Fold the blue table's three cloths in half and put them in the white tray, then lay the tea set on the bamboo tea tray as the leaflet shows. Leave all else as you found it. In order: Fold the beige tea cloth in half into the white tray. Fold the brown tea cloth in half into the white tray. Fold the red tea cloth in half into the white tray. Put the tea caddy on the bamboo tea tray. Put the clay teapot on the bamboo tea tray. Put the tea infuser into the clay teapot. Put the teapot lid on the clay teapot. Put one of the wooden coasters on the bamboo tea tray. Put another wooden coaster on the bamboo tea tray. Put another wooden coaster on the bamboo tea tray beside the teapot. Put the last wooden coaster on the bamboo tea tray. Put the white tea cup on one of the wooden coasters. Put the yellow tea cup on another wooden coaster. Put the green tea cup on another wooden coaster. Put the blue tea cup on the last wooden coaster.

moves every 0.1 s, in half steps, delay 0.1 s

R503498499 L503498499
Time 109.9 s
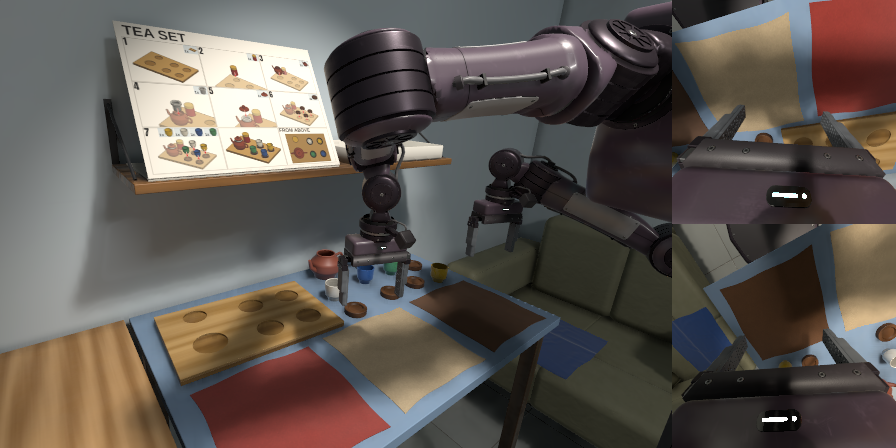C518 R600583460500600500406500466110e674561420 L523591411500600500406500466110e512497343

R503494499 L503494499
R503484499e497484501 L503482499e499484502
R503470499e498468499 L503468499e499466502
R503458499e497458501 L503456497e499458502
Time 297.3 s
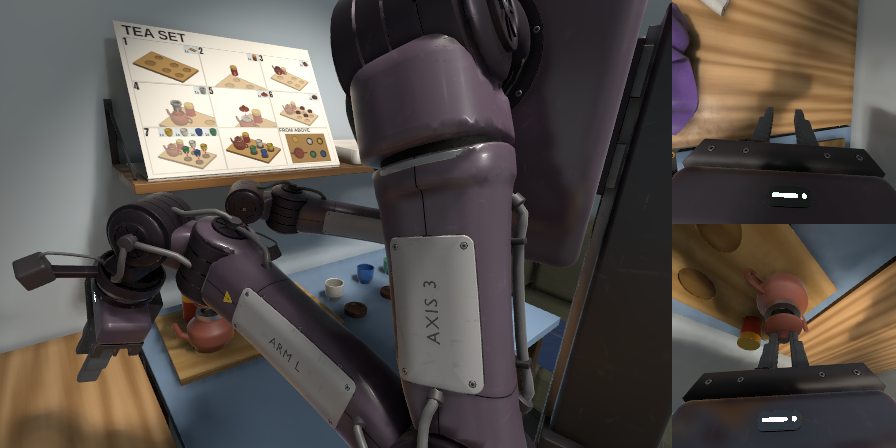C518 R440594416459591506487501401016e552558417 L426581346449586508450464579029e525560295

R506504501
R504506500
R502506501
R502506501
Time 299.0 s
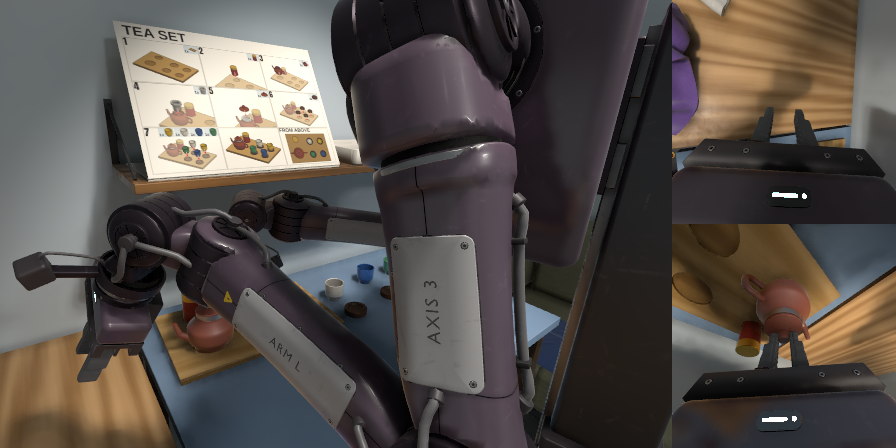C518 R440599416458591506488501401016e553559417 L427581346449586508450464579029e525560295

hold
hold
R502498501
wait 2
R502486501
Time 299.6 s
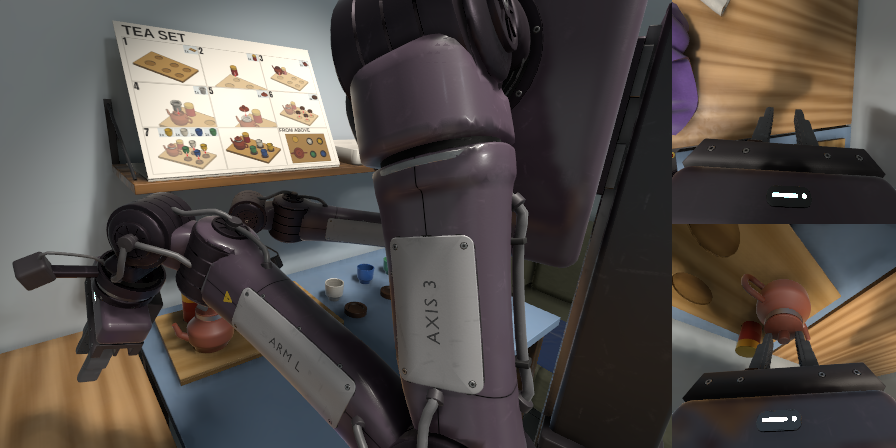C518 R440599416458591506488501401032e553559418 L426581346449586508450464579029e525560295

R503472499500502500503
R507470499
R517474501500502500508
R547482508500506500500
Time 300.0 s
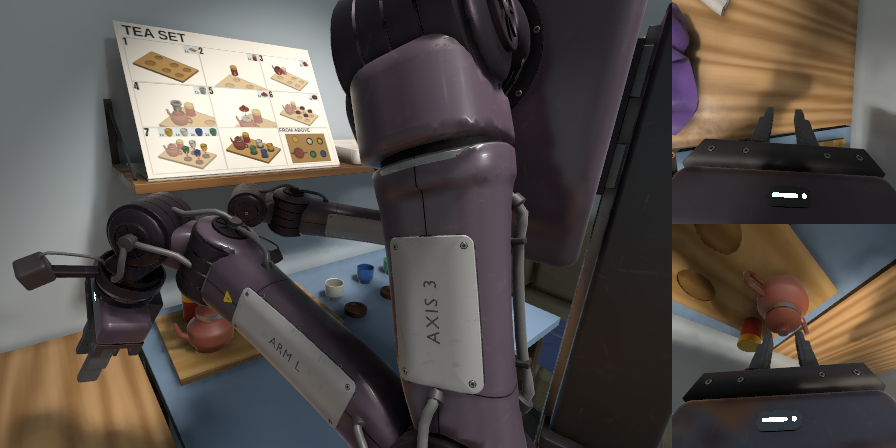C518 R441595416458591506487501401032e553559417 L426581346449586508450464579029e525560295

R581490515499512497506
R600494526499514497500
R602496538499516497503
R591502550499518497500
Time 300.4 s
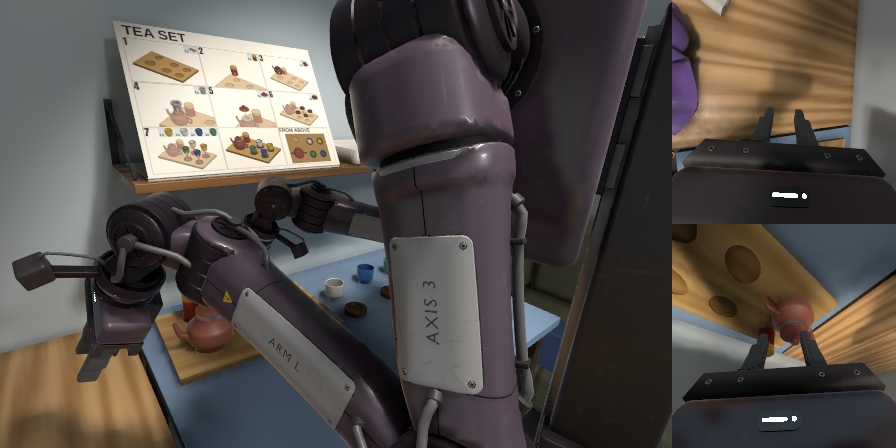C518 R456592419460591509479501402046e566563419 L427581346449586508450464579029e525560295

R581506559497516497504
R577508562497516497500
R577512562500518496503
R578514564500518496500
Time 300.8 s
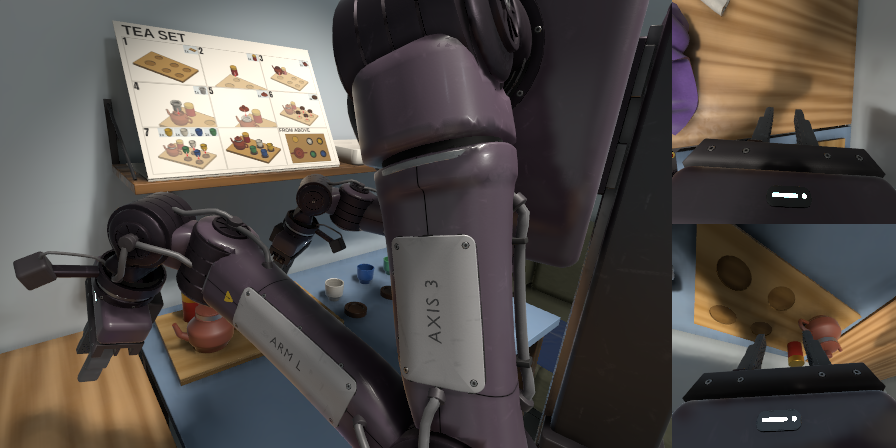C518 R475593431463592512467499406053e582564417 L426581347449586508450464579029e525560295

R579516567497518497504
R579518567498520495500
R579518567500520496504
R580518570500520496500
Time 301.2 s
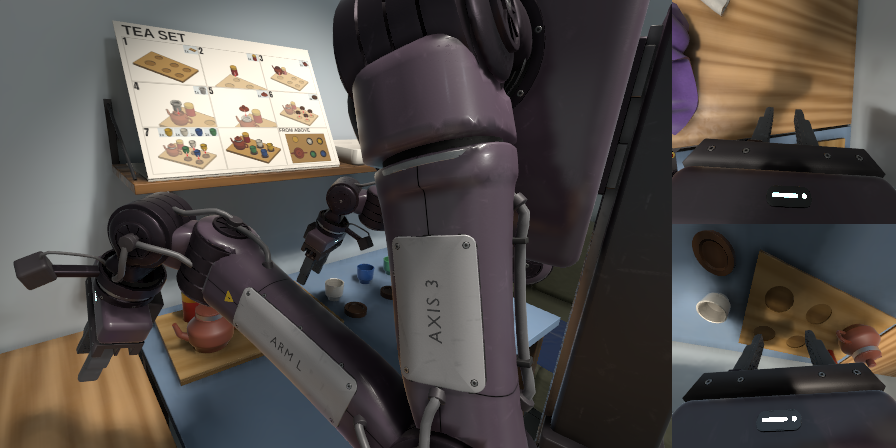C518 R492597446468593516454499411060e594564411 L427581346449586508450464579029e525560295

R580520570498520495503
R579518569499520497500
R579518569499522497504
R579516569499522497500
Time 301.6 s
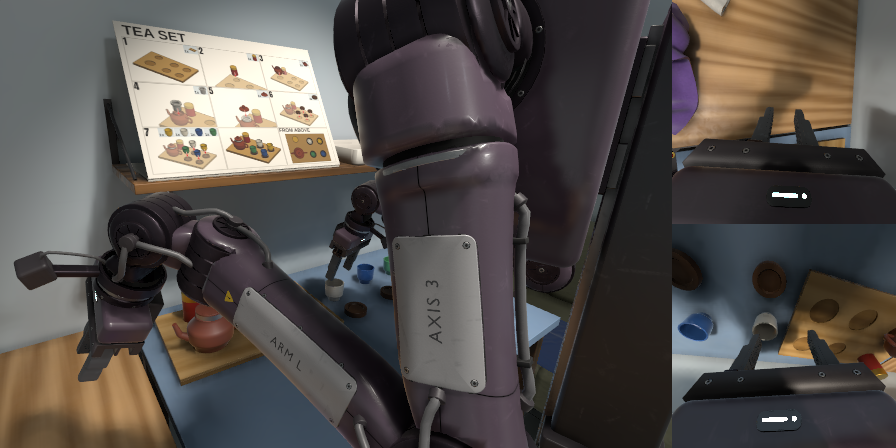C518 R510601462473594519441500419067e598562400 L427581347449586508450464579029e525560295

R572514564499520497500
R544508538
R514502513501504498500
Re508502521
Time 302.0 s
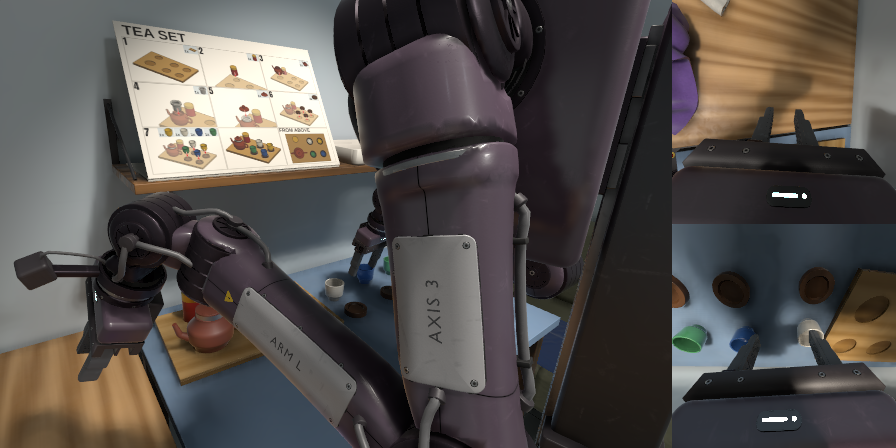C518 R524604474477595521431500428071e593562392 L427581347449586508450464579029e524560295

hold
R522500519500506500500
R552506546500514500500e471504496
R573508562500520500500e460504501
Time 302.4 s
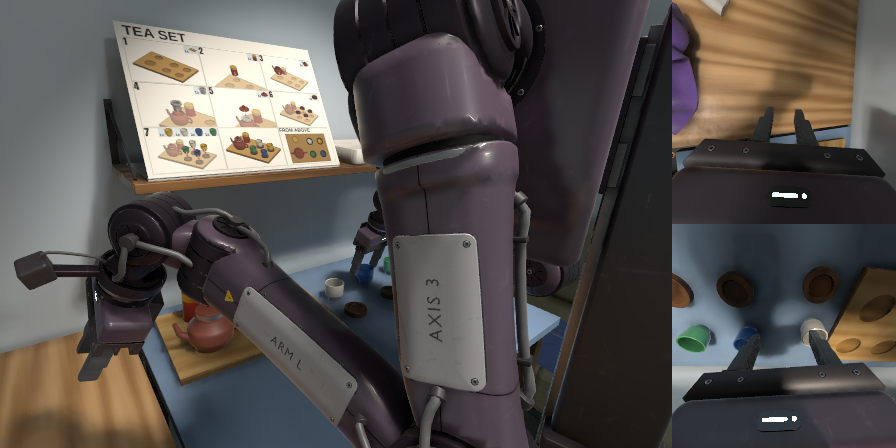C518 R526604476479595522429501430071e593562395 L427581347449586508450464579029e525560295

R579506569500522500503
R581504572500524500500
R582504570498524499500
R580504570498524499500
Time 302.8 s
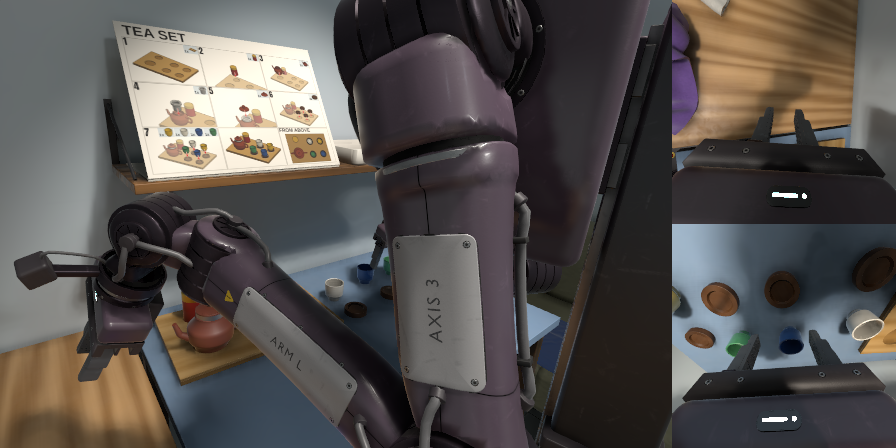C518 R543606491483595525418500442071e584563396 L427581347449586508450464579029e525560295

R576504570501524498500
R572504568501524498500
R567504566500522500500
R557506563498520499500
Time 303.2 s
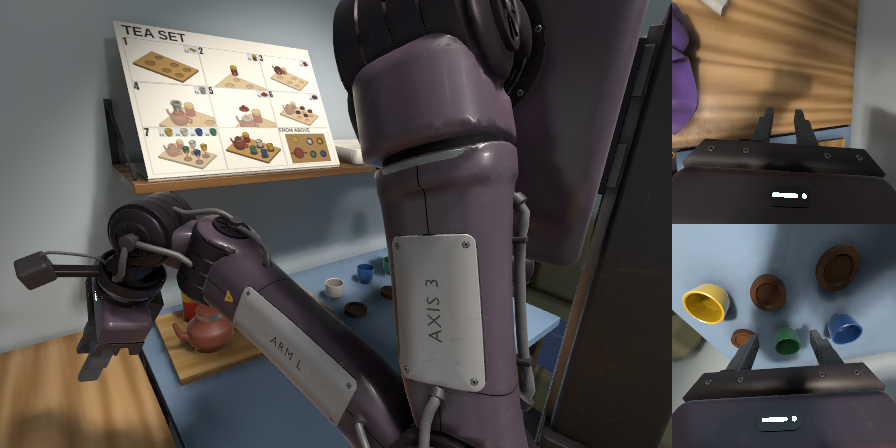C518 R559607507488596527409500458074e578564405 L427581347449586508450464579029e525560295

R549510562499520497500
R537516563497518497500
R523522565493516497500
R513526554490512498500
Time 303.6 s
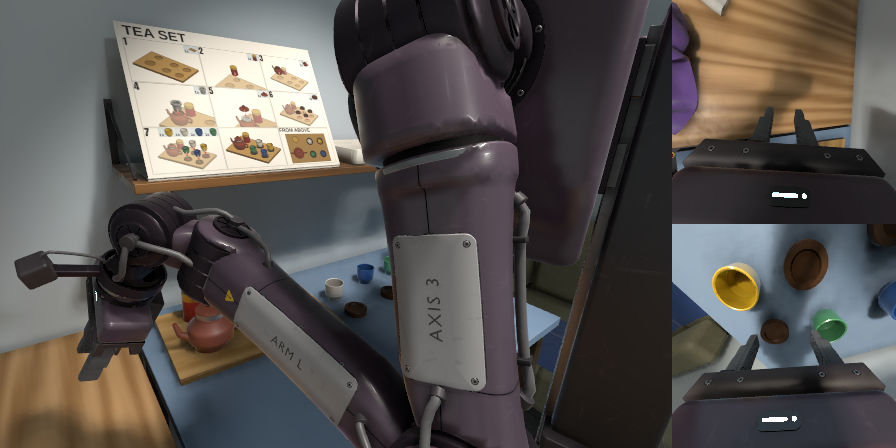C518 R570610521493596526404500472074e581564418 L427581347449586508450464579029e525560295

R507530532490506498500
R501530512493502497500
R500524500495500498500
R500516496496500498500
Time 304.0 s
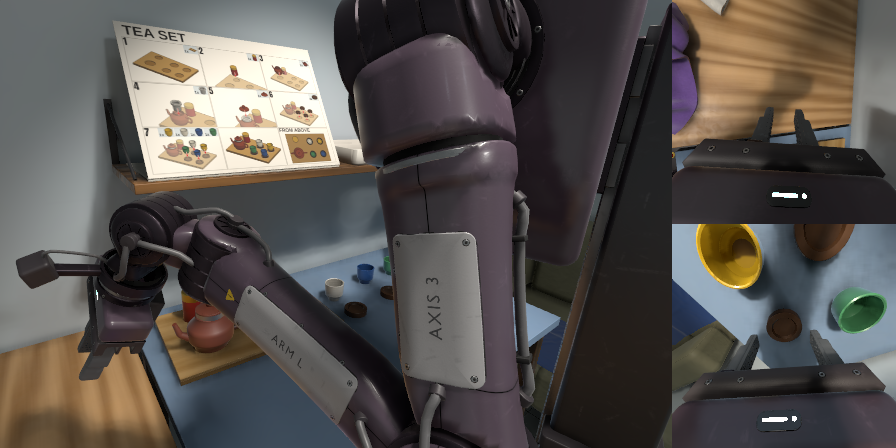C518 R572617530496598519402500478074e583562430 L427581347449586508450464579029e525560295

hold
R501500498
hold
hold
hold
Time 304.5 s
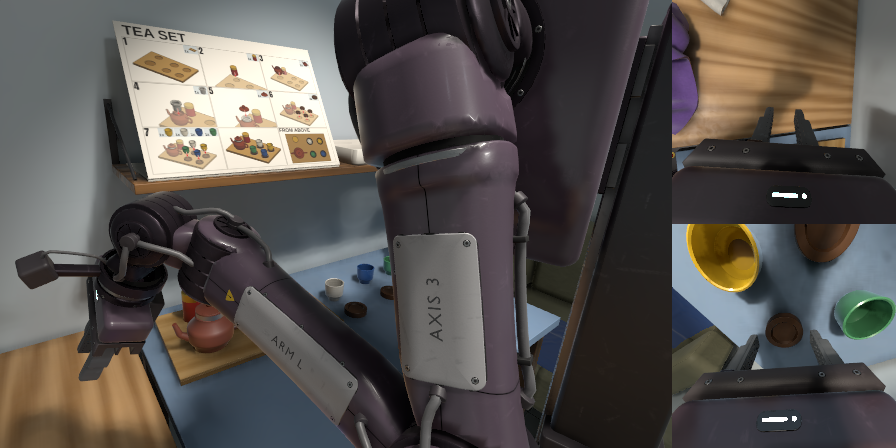C518 R572620530497598517402501478074e584562431 L427581347449586508450464579029e525560295

hold
R497498497
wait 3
R499502497
R499506497500500500497
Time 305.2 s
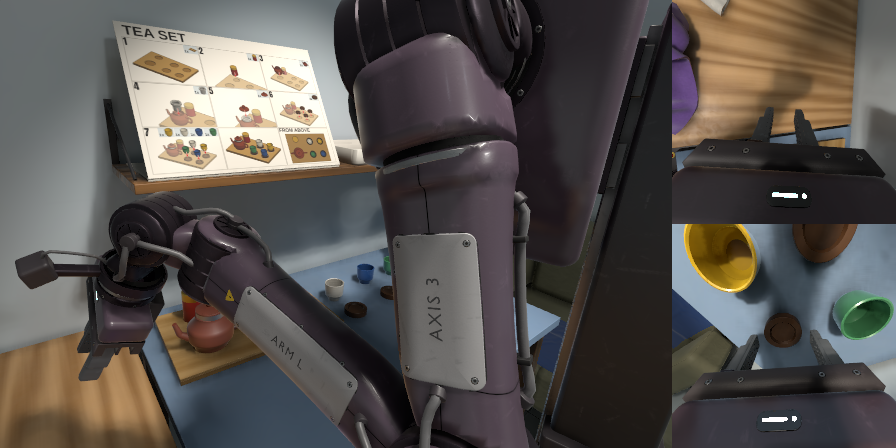C518 R571620530497598517402501478074e584562431 L427581347449586508450464579029e525560295

R501512498
R501516498
R499512497
R499508497
